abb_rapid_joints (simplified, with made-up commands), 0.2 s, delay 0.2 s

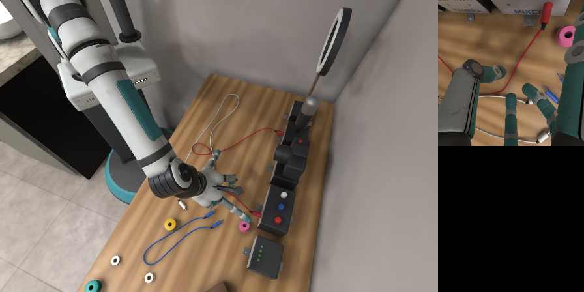R joints -6 43 88 40 51 79, 667 195 87, 3 50 -86, -16 -85 -50, 35, tips 0 -26 146, 111 -36 131, 15 21 146, -15 21 146, -112 -36 130. Torso joints 661. Camera 868 65 719, -46 27 -85, 51 86 -1
MoveAbsJ [-6.4,42.9,88.0,40.1,50.6,79.5], v10, fine, tool0;
g_MoveTo 35.5;
Set_thumb [0.0,-25.6,146.3];
Set_index [111.3,-35.9,130.7];
Set_middle [15.2,20.7,146.5];
Set_ring [-15.1,21.0,146.4];
Set_little [-111.5,-36.3,130.4];
Set_torso [661.4];

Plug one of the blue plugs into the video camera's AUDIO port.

MoveAbsJ [3.8,55.8,72.2,45.2,68.6,56.4], v400, fine, tool0;
g_MoveTo 35.2;
Set_thumb [0.0,-25.2,146.3];
Set_index [113.5,-36.6,128.4];
Set_middle [14.7,20.2,146.4];
Set_ring [-15.1,21.1,146.4];
Set_little [-112.7,-36.6,129.2];
